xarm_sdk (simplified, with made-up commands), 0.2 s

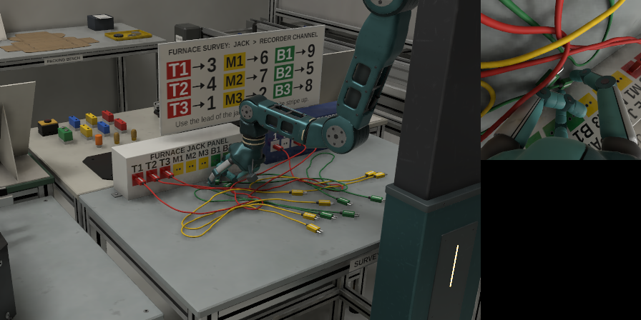R 475 166 8, 48 42 -77, 58 50 64, 38, tips 0 30 107, 22 13 152, -22 13 152. Base. Camera -836 1017 730, 76 -53 -39, -57 -82 3
arm.set_servo_cartesian([475.4, 166.4, 8.0, 140.2, 0.1, 130.9])
arm.set_gripper_position(218)
arm.move_thumb(0.0, 30.1, 106.8)
arm.move_index(22.3, 12.9, 152.5)
arm.move_middle(-22.4, 12.9, 152.5)
base.move(0.0, 0.0, 0.0)

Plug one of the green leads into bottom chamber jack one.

arm.set_servo_cartesian([475.2, 166.5, 8.0, 140.2, 0.1, 130.8])
arm.set_gripper_position(169)
arm.move_thumb(0.0, 29.5, 106.3)
arm.move_index(14.3, 8.9, 153.4)
arm.move_middle(-14.4, 8.9, 153.5)
base.move(-0.1, 0.0, 0.0)
